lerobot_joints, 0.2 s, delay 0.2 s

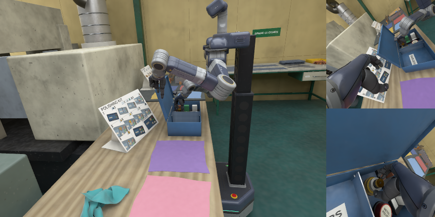R joints -93 21 40 93 -53 -112 87, 327 15 87, -1 0 -100, 63 -78 0, 43, tips 15 17 124, 24 75 125, 6 76 125, -10 42 59, -21 40 53. L joints 86 75 -59 79 117 -105 -67, 381 414 336, 6 -17 -98, -34 92 -18, 55, tips 15 -12 124, 24 -82 125, 6 -82 125, -10 -40 66, -21 -40 60. Torso joints 665. Base. Camera 193 1343 603, 18 -92 -35, -98 -17 -8
{"right_j1.pos": -93.0, "right_j2.pos": 20.6, "right_j3.pos": 40.1, "right_j4.pos": 93.3, "right_j5.pos": -53.1, "right_j6.pos": -111.8, "right_j7.pos": 87.0, "right_grip.pos": 45, "right_thumb_x.pos": 15.1, "right_thumb_y.pos": 17.3, "right_thumb_z.pos": 124.4, "right_index_x.pos": 24.4, "right_index_y.pos": 74.9, "right_index_z.pos": 125.0, "right_middle_x.pos": 6.2, "right_middle_y.pos": 75.6, "right_middle_z.pos": 125.4, "right_ring_x.pos": -9.6, "right_ring_y.pos": 41.8, "right_ring_z.pos": 58.6, "right_little_x.pos": -21.4, "right_little_y.pos": 39.6, "right_little_z.pos": 53.2, "left_j1.pos": 86.2, "left_j2.pos": 75.5, "left_j3.pos": -58.6, "left_j4.pos": 79.4, "left_j5.pos": 116.8, "left_j6.pos": -104.8, "left_j7.pos": -67.3, "left_grip.pos": 57, "left_thumb_x.pos": 14.8, "left_thumb_y.pos": -11.9, "left_thumb_z.pos": 124.4, "left_index_x.pos": 23.7, "left_index_y.pos": -81.7, "left_index_z.pos": 124.9, "left_middle_x.pos": 6.0, "left_middle_y.pos": -81.6, "left_middle_z.pos": 124.9, "left_ring_x.pos": -10.3, "left_ring_y.pos": -40.2, "left_ring_z.pos": 66.3, "left_little_x.pos": -21.2, "left_little_y.pos": -39.5, "left_little_z.pos": 59.9, "t1.pos": 665.2, "forward.pos": 0.0, "left.pos": 0.0, "turn_left.pos": 0.0}

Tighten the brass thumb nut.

{"right_j1.pos": -90.8, "right_j2.pos": 7.2, "right_j3.pos": 31.9, "right_j4.pos": 105.4, "right_j5.pos": -40.9, "right_j6.pos": -100.8, "right_j7.pos": 68.8, "right_grip.pos": 46, "right_thumb_x.pos": 15.1, "right_thumb_y.pos": 17.1, "right_thumb_z.pos": 124.3, "right_index_x.pos": 23.4, "right_index_y.pos": 76.2, "right_index_z.pos": 125.6, "right_middle_x.pos": 6.2, "right_middle_y.pos": 76.1, "right_middle_z.pos": 125.6, "right_ring_x.pos": -9.5, "right_ring_y.pos": 40.0, "right_ring_z.pos": 65.4, "right_little_x.pos": -21.1, "right_little_y.pos": 39.2, "right_little_z.pos": 58.6, "left_j1.pos": 86.2, "left_j2.pos": 75.4, "left_j3.pos": -58.7, "left_j4.pos": 79.4, "left_j5.pos": 116.7, "left_j6.pos": -104.8, "left_j7.pos": -67.4, "left_grip.pos": 57, "left_thumb_x.pos": 14.8, "left_thumb_y.pos": -11.3, "left_thumb_z.pos": 124.5, "left_index_x.pos": 23.7, "left_index_y.pos": -81.9, "left_index_z.pos": 125.0, "left_middle_x.pos": 6.0, "left_middle_y.pos": -81.1, "left_middle_z.pos": 125.2, "left_ring_x.pos": -10.4, "left_ring_y.pos": -40.3, "left_ring_z.pos": 66.4, "left_little_x.pos": -20.8, "left_little_y.pos": -39.5, "left_little_z.pos": 59.9, "t1.pos": 665.8, "forward.pos": -0.1, "left.pos": 0.0, "turn_left.pos": 0.0}
